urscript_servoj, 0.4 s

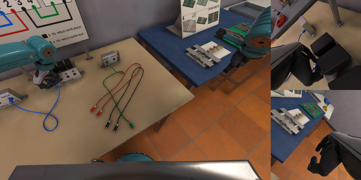R joints 94 69 -79 125 57 -110 108, 455 -382 179, 0 0 -100, 50 -87 0, 10, tips 17 29 106, 18 65 107, 6 44 74. L joints 90 53 -98 85 -106 99 -21, 500 408 34, 13 -12 -98, 55 -82 18, 5, tips 18 -33 106, 18 -60 108, 7 -45 63. Torso joints 272. Base. Head -1 56. Camera 153 -1 495, 56 -1 -83, -2 -100 0
servoj([1.6397, 1.2039, -1.3840, 2.1792, 0.9900, -1.9231, 1.8779]) # right
rq_move(228) # right
set_thumb([0.017, 0.029, 0.106]) # right
set_index([0.018, 0.065, 0.107]) # right
set_middle([0.006, 0.044, 0.074]) # right
servoj([1.5793, 0.9165, -1.7048, 1.4866, -1.8510, 1.7363, -0.3662]) # left
rq_move(242) # left
set_thumb([0.018, -0.033, 0.106]) # left
set_index([0.018, -0.060, 0.108]) # left
set_middle([0.007, -0.045, 0.063]) # left
set_torso([0.272])
set_base([0.000, 0.000, 0.0000])
set_head([-0.0207, 0.9785])

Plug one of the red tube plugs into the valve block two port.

servoj([1.6390, 1.2041, -1.3846, 2.1785, 0.9893, -1.9219, 1.8776]) # right
rq_move(227) # right
set_thumb([0.017, 0.028, 0.106]) # right
servoj([1.6592, 0.9551, -1.6825, 1.5872, -1.7089, 1.8658, -0.1364]) # left
rq_move(205) # left
set_thumb([0.017, -0.023, 0.106]) # left
set_index([0.017, -0.071, 0.108]) # left
set_middle([0.007, -0.043, 0.073]) # left
set_base([0.000, 0.000, -0.0002])
set_head([-0.0183, 0.9758])
